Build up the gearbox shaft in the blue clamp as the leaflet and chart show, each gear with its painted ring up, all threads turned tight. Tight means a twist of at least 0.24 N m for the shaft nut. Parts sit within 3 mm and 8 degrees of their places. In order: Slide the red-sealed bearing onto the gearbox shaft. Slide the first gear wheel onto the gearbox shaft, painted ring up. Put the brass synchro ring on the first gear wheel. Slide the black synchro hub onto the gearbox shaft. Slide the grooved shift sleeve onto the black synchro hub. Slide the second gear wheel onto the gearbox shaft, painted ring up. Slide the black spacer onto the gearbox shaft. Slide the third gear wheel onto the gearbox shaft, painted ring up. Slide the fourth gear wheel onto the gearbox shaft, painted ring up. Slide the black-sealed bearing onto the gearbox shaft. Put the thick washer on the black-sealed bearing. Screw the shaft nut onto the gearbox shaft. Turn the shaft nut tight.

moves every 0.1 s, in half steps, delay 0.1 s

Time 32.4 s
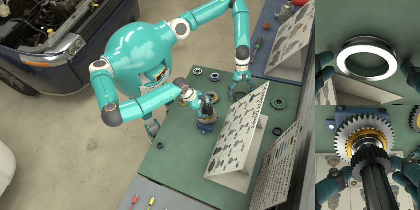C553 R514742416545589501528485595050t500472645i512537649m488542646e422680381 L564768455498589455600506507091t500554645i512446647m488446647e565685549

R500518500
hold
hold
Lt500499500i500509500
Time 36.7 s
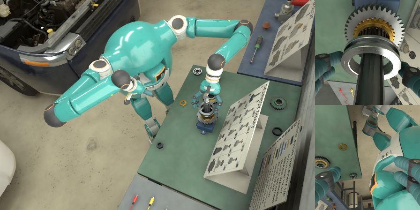C553 R442706428513590543411492544072t500455646i512544647m488545646e365671383 L513739418476589462590506456077t500548645i512461647m488446647e568699502

hold
hold
hold
L503500500500500503500
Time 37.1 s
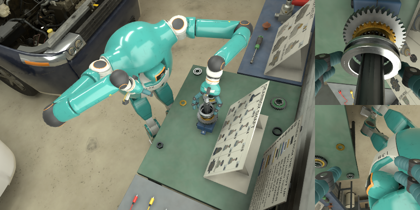C553 R442706428512590543410492543072t500455646i512544647m488545646e365671382 L513739418476589462590506456077t500548645i512461647m488446647e568699502

L504504502498500504500
L504510502
R500500500 L501514502
L500520500
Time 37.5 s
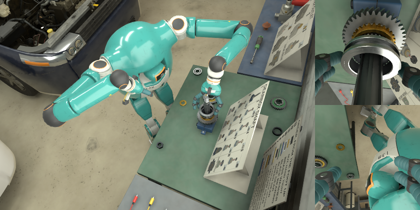C553 R442706428512590543410492543072t500455646i512544647m488545646e365671382 L514741418474589462590507456077t500548645i512461647m488446647e569701504

L500522500
L500518500
L500512500
hold
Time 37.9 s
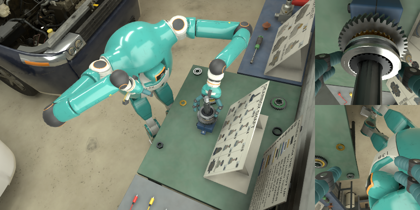C553 R442706428512590543410492543072t500455646i512544647m488545646e365671382 L514745418474589462590507456077t500548645i512461647m488446647e569703504

L498502501
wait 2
L501502502t500492500i500512498
Lt500497500i500504500
L501500502t500501500i500499500m500499500
L502496503t500502500i500498500m500497500
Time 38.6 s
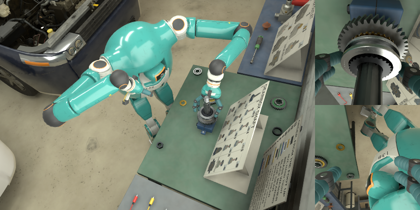C553 R442706428512590543410492543072t500455646i512544647m488545646e365671382 L514745418474589461590507456078t500549645i512461647m488446647e569703504

L507484512500502500500t500503500i500497500m500496500
L513470527498506501500t500504500i500496500m500495500
L526472553500514500500t500511500i500481500m500488500
L536482573500522500500t500511500i500481500m500490500
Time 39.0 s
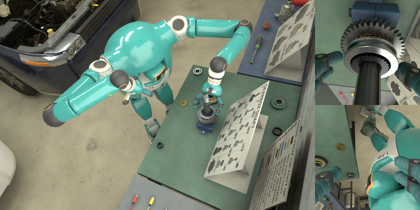C553 R442706428513589543410492543072t500455646i512544647m488545646e365671382 L516741423473588462588507453086t500553645i512457647m488442647e570699512

L536502583500530500500m500495499
L532520584500534500500i500493499m500502499
L526536581502534499500t500501500m500505499
L521544577499534498500m500504500
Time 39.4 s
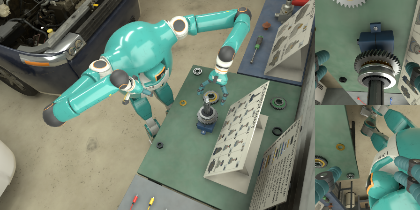C553 R442706428513589543410492543072t500455646i512544647m488545646e365671382 L524743441466589469576506435107t500562645i512440647m488436647e570694531

L516552576499532498500
L513554573500530500500
L509546558502522499500
L506532541502514499500
